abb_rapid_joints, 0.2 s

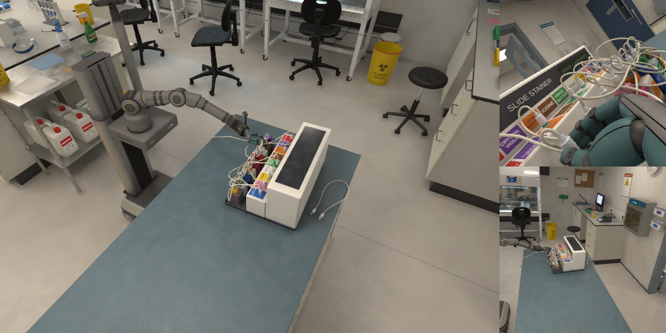R joints -29 75 -20 45 81 -42 36, 782 142 969, 96 26 -8, 26 -96 3, 10, tips 16 29 104, 20 51 106, 7 51 106. Torso joints 525. Base. Camera 1276 -896 1977, -34 60 -72, 88 48 -1
MoveAbsJ [-28.7,74.9,-19.5,45.3,80.5,-41.8,36.5], vmax, fine, tool0;
g_MoveTo 9.7;
Set_thumb [16.2,28.7,104.1];
Set_index [19.9,51.0,105.6];
Set_middle [7.1,51.0,105.8];
Set_torso [525.1];
Set_base [0.0,0.0,0.0];

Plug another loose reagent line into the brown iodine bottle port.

MoveAbsJ [-27.8,72.0,-17.1,46.7,83.9,-39.8,29.0], vmax, fine, tool0;
g_MoveTo 23.3;
Set_thumb [11.6,20.6,104.2];
Set_index [20.4,56.8,105.3];
Set_middle [5.2,57.4,104.7];
Set_base [-0.2,-0.1,0.0];
